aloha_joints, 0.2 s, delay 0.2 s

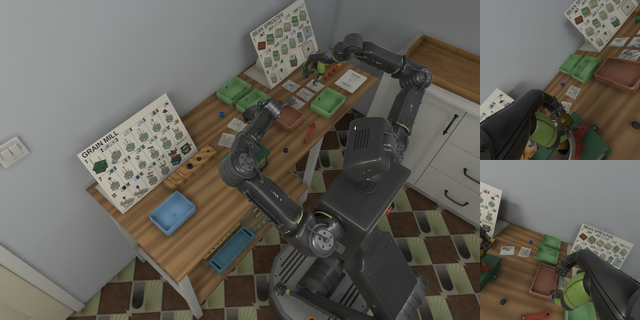R joints 146 72 -111 108 -82 81 -128, 439 -317 317, 4 26 -97, 98 -18 -1, 33, tips 15 23 125, 24 71 125, 6 71 125, -10 41 66, -21 39 60. L joints 123 11 -108 93 88 -61 67, 501 -61 204, 0 1 -100, -95 32 0, 20, tips 20 -29 124, 23 -65 125, 6 -61 124, -10 -42 57, -22 -41 52. Torso joints 334. Base. Camera -87 681 1287, 40 -43 -81, -75 -66 -1
[2.149, 0.187, -1.882, 1.617, 1.538, -1.070, 1.170, 0.20, 0.020, -0.029, 0.124, 0.023, -0.065, 0.125, 0.006, -0.061, 0.124, -0.010, -0.042, 0.057, -0.022, -0.041, 0.052, 2.543, 1.251, -1.931, 1.892, -1.430, 1.407, -2.229, 0.34, 0.015, 0.023, 0.125, 0.024, 0.071, 0.125, 0.006, 0.071, 0.125, -0.010, 0.041, 0.066, -0.021, 0.039, 0.060, 0.334, 0.000, 0.000, 0.000]

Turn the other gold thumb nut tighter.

[2.002, 0.303, -1.749, 1.565, 1.709, -0.943, 0.464, 0.04, 0.014, -0.050, 0.117, 0.022, -0.051, 0.121, 0.006, -0.054, 0.121, -0.010, -0.043, 0.056, -0.022, -0.042, 0.051, 2.544, 1.255, -1.931, 1.894, -1.431, 1.408, -2.230, 0.34, 0.015, 0.024, 0.125, 0.024, 0.070, 0.126, 0.006, 0.071, 0.125, -0.010, 0.041, 0.065, -0.021, 0.039, 0.060, 0.335, 0.000, 0.000, -0.001]
